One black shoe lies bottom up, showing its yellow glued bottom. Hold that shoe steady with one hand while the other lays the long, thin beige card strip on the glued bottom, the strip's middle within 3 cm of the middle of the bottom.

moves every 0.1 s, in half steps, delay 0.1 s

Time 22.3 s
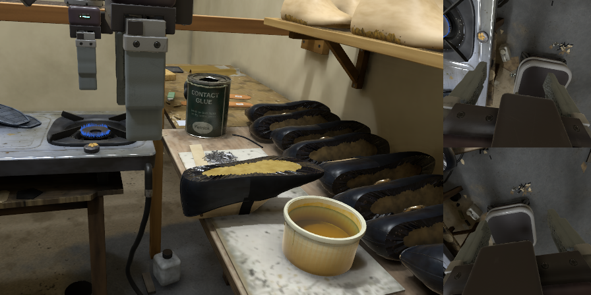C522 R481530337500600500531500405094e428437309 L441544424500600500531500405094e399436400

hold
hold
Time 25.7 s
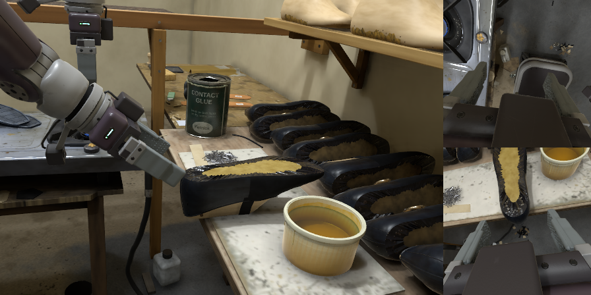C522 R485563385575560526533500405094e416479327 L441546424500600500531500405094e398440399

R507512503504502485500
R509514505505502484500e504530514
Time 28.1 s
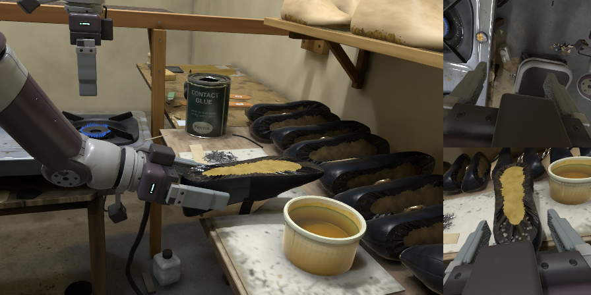C522 R503575392591527530531500405094e425508336 L441546424500600500531500405094e397441399

hold
R498498499500500500496
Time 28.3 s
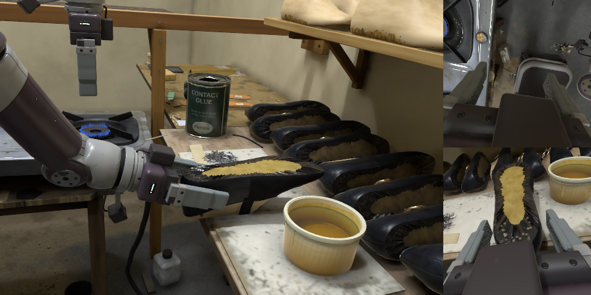C522 R503575392591527530531500405090e425508336 L441546424500600500531500405094e397441399

hold
R500498497501500498496
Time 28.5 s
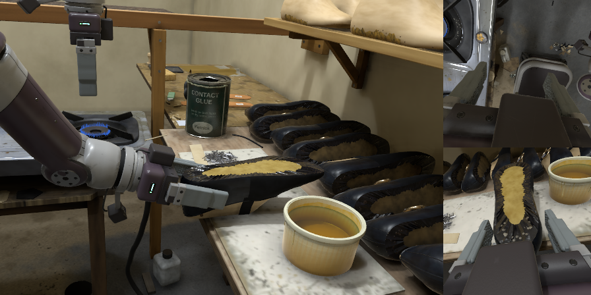C522 R503575392591528530531500405086e425508336 L441546424500600500531500405094e397441399

hold
R498498499502500501496
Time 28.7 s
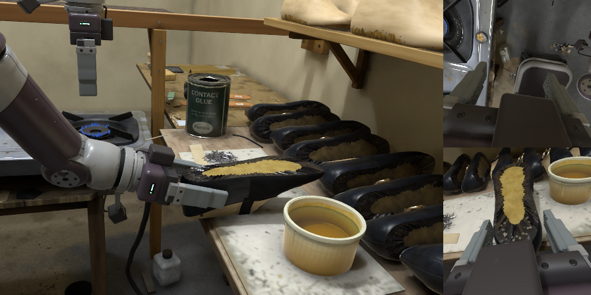C522 R503575392592527530531500405082e425508336 L441546424500600500531500405094e397441399

R500496500
R500496500500500500496
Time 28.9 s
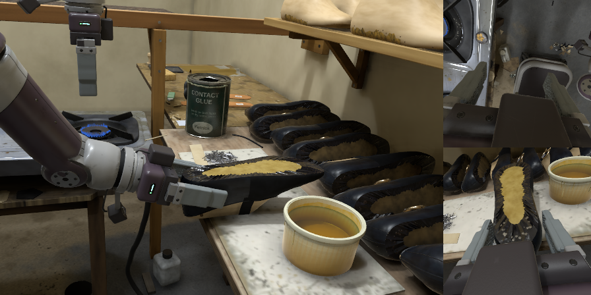C522 R503575392591527530531501405078e425508336 L441546424500600500531500405094e397441399

hold
R498498499500500500496
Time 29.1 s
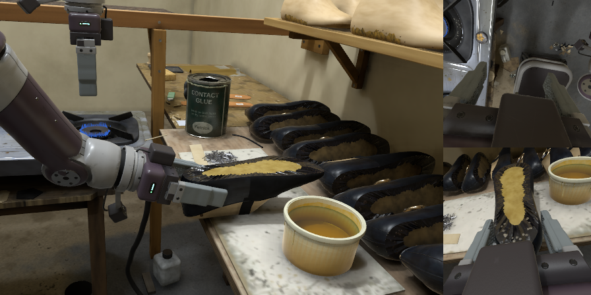C522 R503575392591527530531500405074e425508336 L441546424500600500531500405094e397441399

R500498497
R500498497500500500496
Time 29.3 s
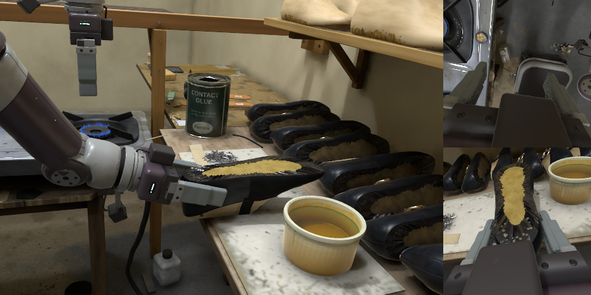C522 R503575392591527530531500405070e425508336 L441546424500600500531500405094e397441399

hold
R498498499500500500496
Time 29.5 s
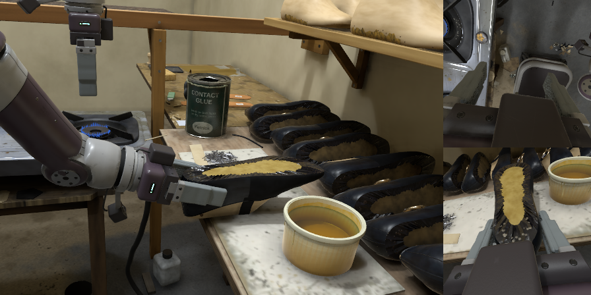C522 R503575392591527530531500405068e425508336 L441546424500600500531500405094e397441399

hold
R498498499500500500496
